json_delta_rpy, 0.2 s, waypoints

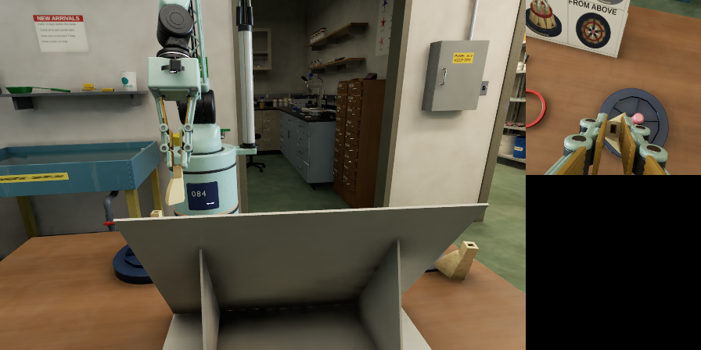R 565 -14 237, 42 -2 -91, 2 -100 3, 18. Camera 1265 103 399, -95 12 -29, 14 99 -2

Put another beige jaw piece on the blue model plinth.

{"arm": {"position": {"x": 17.6, "y": -93.3, "z": 10.0}, "rotation": {"roll": 2.1, "pitch": -3.6, "yaw": -21.1}, "grip": 0.05}}
